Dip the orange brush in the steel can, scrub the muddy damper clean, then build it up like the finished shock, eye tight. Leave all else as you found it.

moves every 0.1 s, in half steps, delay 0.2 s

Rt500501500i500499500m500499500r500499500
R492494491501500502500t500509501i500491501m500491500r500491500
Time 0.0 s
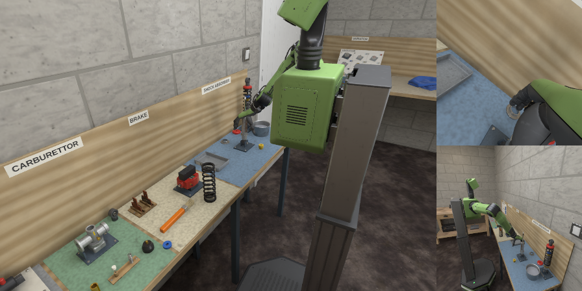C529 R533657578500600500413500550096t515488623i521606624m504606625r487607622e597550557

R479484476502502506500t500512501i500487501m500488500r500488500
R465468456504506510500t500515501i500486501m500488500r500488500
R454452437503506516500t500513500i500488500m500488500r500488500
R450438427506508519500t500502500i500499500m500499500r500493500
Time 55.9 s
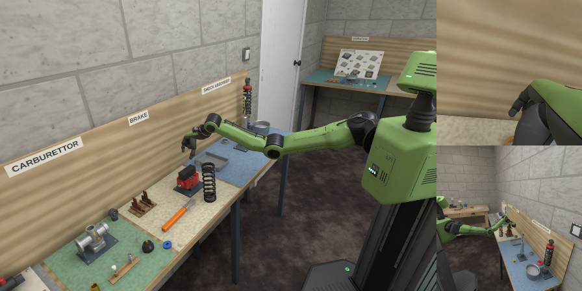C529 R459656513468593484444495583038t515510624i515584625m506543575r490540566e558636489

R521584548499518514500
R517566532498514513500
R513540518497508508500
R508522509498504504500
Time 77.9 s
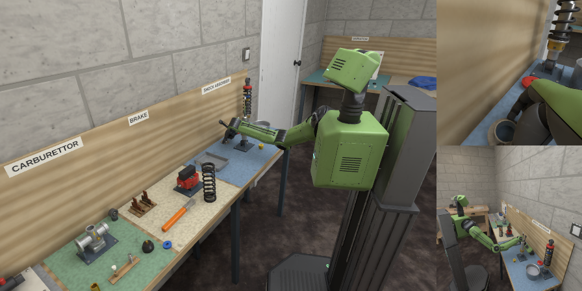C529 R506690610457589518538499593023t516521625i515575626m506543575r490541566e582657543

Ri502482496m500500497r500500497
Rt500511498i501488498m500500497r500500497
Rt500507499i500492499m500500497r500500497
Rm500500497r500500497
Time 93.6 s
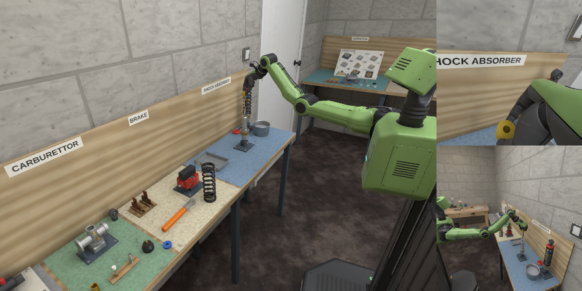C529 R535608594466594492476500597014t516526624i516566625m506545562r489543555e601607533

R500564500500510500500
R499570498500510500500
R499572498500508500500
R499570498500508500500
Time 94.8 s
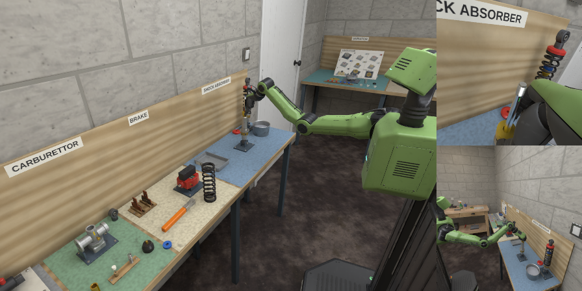C529 R535636593465594496488500599014t516526624i516566625m506545562r489543555e605630531

Rt500513496i501487496
Rt500508498i500494499m500499501
Rt499494502i499509502m500500502r501499502
Rt500478502i499528501m500499506r501499505
Rt499466500i499531500m500497508r501498508
Rt500472498i501526497m500499508r500498508
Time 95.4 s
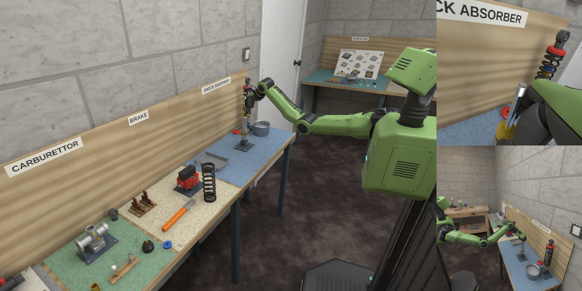C529 R535636593465594496488500599019t516524625i514571627m506545564r490543557e605630531

Rt500482497i502515497m500500506
Rt500492498i501508498
Rr500500501
hold
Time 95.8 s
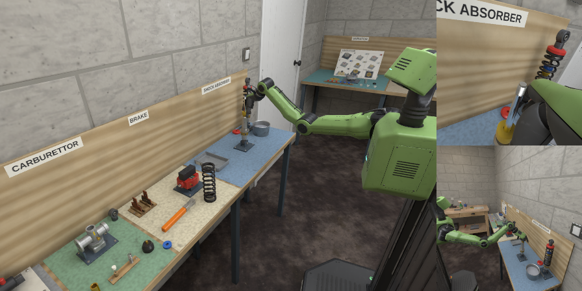C529 R535636593465594496488500599068t515491624i515604624m506543573r490540565e605630531

R503498500t500504501i500496501
R523492502503502497500t500511501i500489502
R546488498505506496500t500514501i500488501
R560484469505510496500t500512498i500492500
R563484435504510499500t500510492i500496498
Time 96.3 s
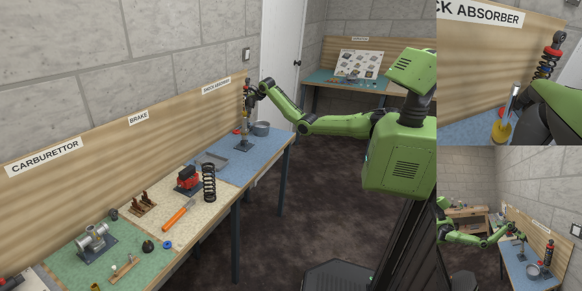C529 R538635594467594498489498599058t515496625i515595627m506544574r490540566e606631532

R554490416501508502500t500512484i500493489
R543496418498506501500t500510485i500491485
R527500440498504501500t500504491i501490484
R514502467t500501498i500497497
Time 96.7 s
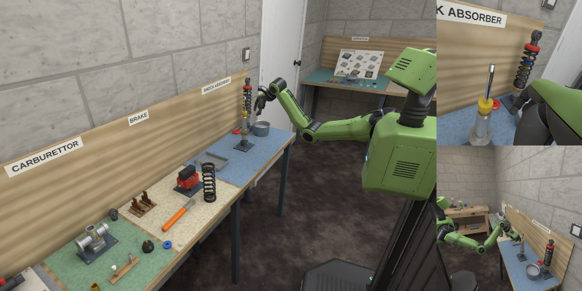C529 R552633579466594503496496600034t516514611i515582617m506544574r490540566e615643531

R505502485497502500500t501505498i500499503m500500499r500500499
Rt500500501i500501499m499500500r500500501
Rt500502500i501497496m500500499r500500499
Rt500500499i500500496m500500501r500500501
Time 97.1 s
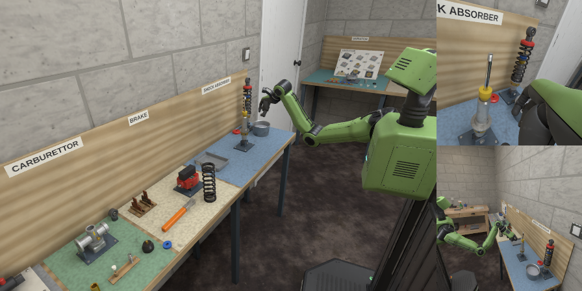C529 R554633574465594502498497600029t516517607i515579613m506544574r490540566e616646531

Rt500500499i500501500
Rt500503499i500498500m500500499r500500499
Rt500501499i500500499m500501500r500500499
Rt500504499i500497499m500500499r500500499 B500500505
Rt501506498i501495498m500500497r500500497 B500500515
Rt501507498i501493498 B500500527
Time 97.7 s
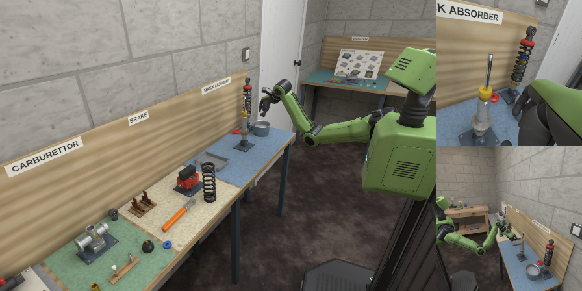C529 R554633574466594502497497600026t516519606i516577609m506544574r490540565e615646531

R496500498t500496500i500501499m500500502r500500502 B500500538
R496500498500498500500t499494501r500500503 B500500547
B500500555
B500500562
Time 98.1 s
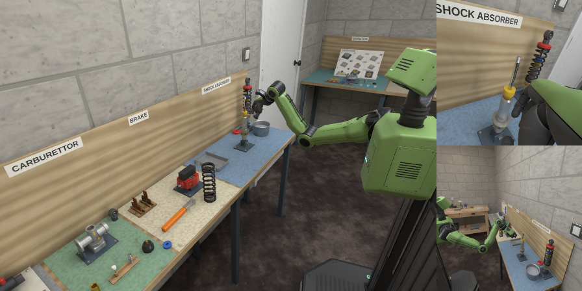C529 R538633562466594498486497599024t516520606i516574607m506544574r490540565e604645525

R500500497 B500500569
B499500575
B499500578
B499500580
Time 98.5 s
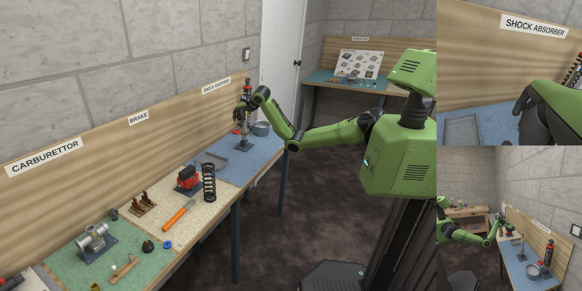C529 R516633540466594492469497595026t516518606i516576607m506544575r490540566e589645517

B499500581
B499500581
B499500578
B499500574
